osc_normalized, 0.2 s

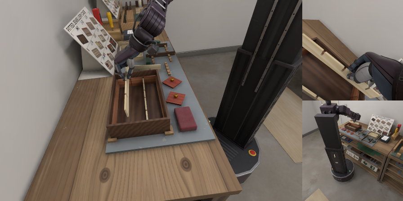R 580 -195 1008, 4 -6 -100, 86 -51 7, 1, tips 12 32 105, 20 46 106, 5 46 106, -8 35 49, -18 34 44. Base. Camera 768 254 1319, -39 -62 -68, -80 59 -7

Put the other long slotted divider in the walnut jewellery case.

[-0.007, -0.001, -0.079, 0.029, -0.029, 0.021, 1.00, 0.000, 0.000, 0.000, 0.000, 0.000, 0.000, 0.000, 0.000, 0.000, 0.000, 0.000, 0.000, 0.000, 0.000, 0.000, 0.000, 0.000, 0.000]
